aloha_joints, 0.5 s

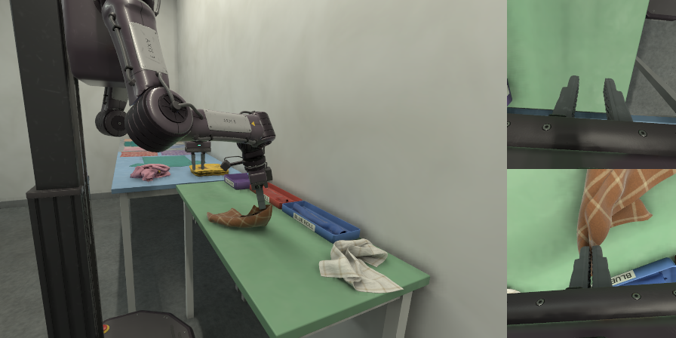R joints 6 29 -27 98 -60 -64 -70, 427 -172 90, 22 1 -97, 32 94 8, 2. L joints -14 -8 25 110 -13 -94 -103, 347 331 112, 0 0 -100, -100 0 0, 30. Torso joints 871. Base. Camera 69 -855 365, 42 88 -21, 91 -42 3
[-0.248, -0.139, 0.430, 1.919, -0.228, -1.637, -1.798, 0.27, 0.101, 0.513, -0.476, 1.704, -1.046, -1.115, -1.220, 0.02, 0.871, 0.000, 0.000, 0.000]

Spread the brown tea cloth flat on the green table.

[-0.248, -0.139, 0.430, 1.919, -0.228, -1.637, -1.798, 0.27, 0.197, 0.549, -0.485, 1.490, -1.055, -0.975, -1.366, 0.00, 0.871, 0.000, 0.000, 0.000]
